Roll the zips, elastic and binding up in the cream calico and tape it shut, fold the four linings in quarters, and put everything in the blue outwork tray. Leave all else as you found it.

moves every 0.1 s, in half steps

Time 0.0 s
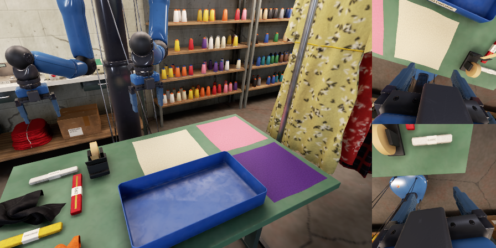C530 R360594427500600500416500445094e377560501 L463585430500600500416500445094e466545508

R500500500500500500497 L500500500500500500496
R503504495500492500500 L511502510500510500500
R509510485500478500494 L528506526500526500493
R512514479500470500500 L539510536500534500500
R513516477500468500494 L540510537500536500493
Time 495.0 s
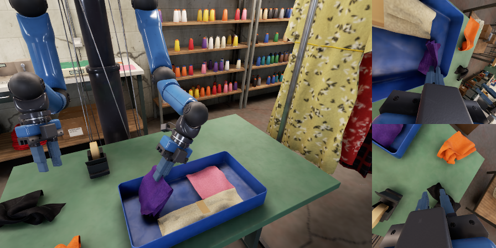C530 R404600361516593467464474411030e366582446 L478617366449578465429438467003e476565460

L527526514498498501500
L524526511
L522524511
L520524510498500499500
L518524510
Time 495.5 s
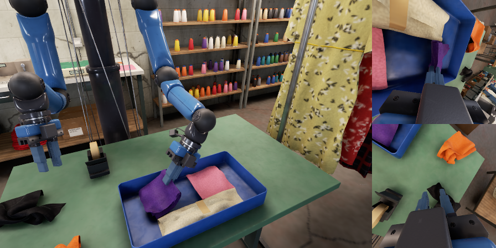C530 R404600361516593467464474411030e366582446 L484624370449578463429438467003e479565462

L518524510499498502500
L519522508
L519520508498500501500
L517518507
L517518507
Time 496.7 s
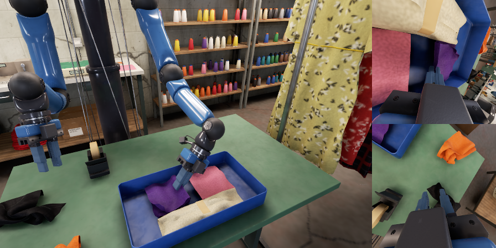C530 R404600361516593467464474411030e366582446 L491633373447576462431436468003e484562461

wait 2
L500498500500500500510
L500498500501500498509
L500498500502500499500
L499500502502502499515
L502500501
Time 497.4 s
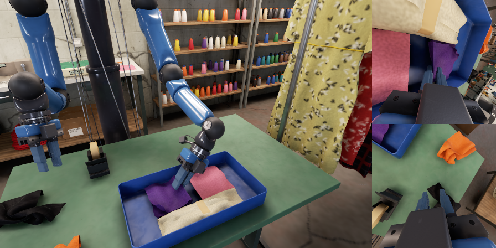C530 R404600361516593467464474411030e366582446 L491633373448577464429437468012e484562460

L502500501502500499512
L502498501
L501498502501500496500
L507498504504502495500
L512498508504502493500
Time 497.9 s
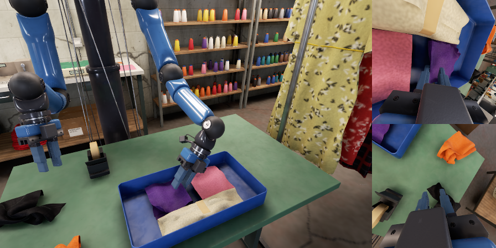C530 R404600361516593467464474411030e366582446 L493632373450580466427440466024e484562460

L520498508505500491500
L523500513507500492500
L526496512507500492500
L524496511505502489503
L518494510506502487500
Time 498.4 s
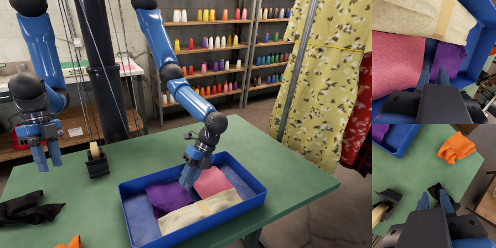C530 R404600361516593467464474411030e366582446 L499632376458586471422449464024e485562461

L514492508507500485505
R499500502501496504500 L513484506507500485500
R499500504501494511500 L513478506507500485500
R501500504500492513500 L513476506508500486500
R503500505498492512500 L513474506507500485500
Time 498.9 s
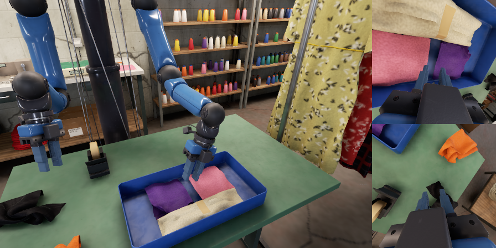C530 R404600361510594467470472409030e367581445 L503627378470593477416463461029e482564462

R504500507499492510500 L510466509503506484500
R505500510501494511503 L504462514501512484504
R507500512500494513500 L501456517498512485500
R506502514500492513500 L500452521498512485505
R508504515501492511500 L500454527498514485500
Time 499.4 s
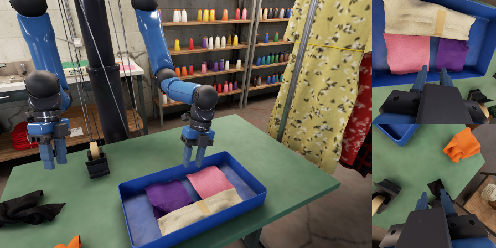C530 R406600364502595468480469407033e369581445 L504615383483596478408477470034e478568466

R510502516501492511500 L498458529498516485500
R512502516500492513500 L495466530495520488500
R510502516500494513500 L495472530490526491500
R511502518501494511500 L496476534489528495500
R513502519501492511500 L492476539489528495500
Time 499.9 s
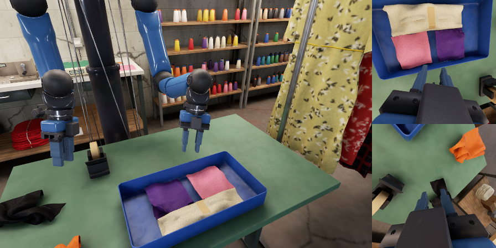C530 R409601369494595468490468406033e371581446 L503606392487596474401484493034e475573473

R511504518500492513500 L491478543489528495500
R511502518499492510500 L489480549489530495500
R507500511500496506500 L489484551489530495500
R501500504 L488486555489528495500
R500500500500500500500 L487490559489528495500
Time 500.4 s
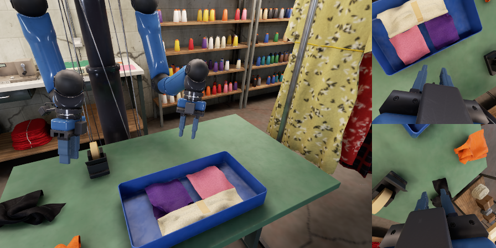C530 R411602372489594468496468405033e372581447 L500602406484593467403491522034e471579485

L487492557489526495500
L492496535493516496500
hold
L500500500
hold
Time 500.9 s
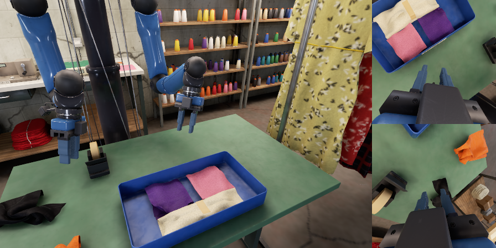C530 R411602372489594468496468406033e372581447 L498601412483592465405495531034e468581492

hold
hold
R492510493505510497500
R484522485511522493500
R480528482513526491500
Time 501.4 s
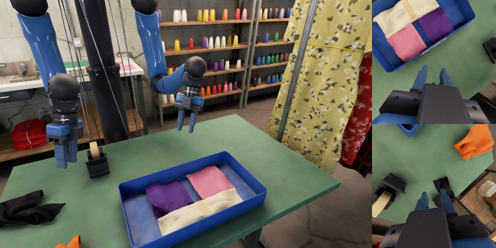C530 R408605370489596474485473405033e372581445 L499601412483592465405494531034e468581492

R481528480511526491500
R483526480511526491500
R482526482513524491500
R482526482511524491500
R482526482511526491500
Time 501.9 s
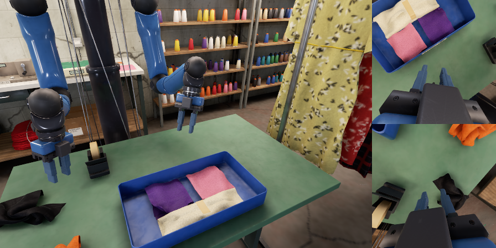C530 R404613364493599488460486409033e372579439 L499601412483592465405494531034e468581492

R482526482511526491500 L500500500
R483524480511524491500
R482524482513524491500
R484524483511524491500
R491514489506514493500
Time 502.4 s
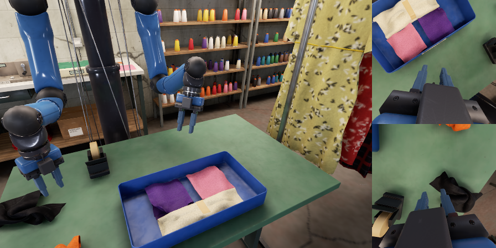C530 R399620359500600500440500420033e370577433 L499601412483592465405494531034e468581492

R497504497502504499500
hold
R501498502
R499500502
R495514496500508500500
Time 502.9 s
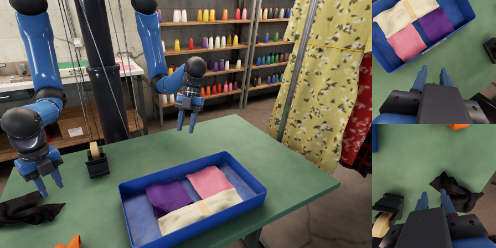C530 R399620359500600500439500421033e370577432 L499601412483592465405494531034e468581492

R488526492500518500500
R486530492500522500500
R489530495500522500500
R493528496498520499500
R494528498498520499500
